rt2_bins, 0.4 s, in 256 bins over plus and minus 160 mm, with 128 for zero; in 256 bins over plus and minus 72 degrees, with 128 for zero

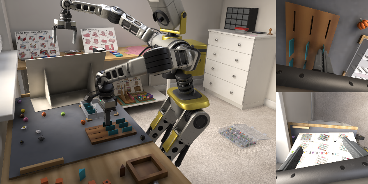R 586 -318 317, 15 0 -99, -88 -45 -13, 110. L 410 211 42, 0 0 -100, 18 -98 0, 2. Base. Camera 501 1127 551, -23 -90 -37, -97 24 1

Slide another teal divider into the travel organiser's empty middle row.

0 128 128 128 128 128 128 0 128 128 131 128 128 128 255 128 128 128
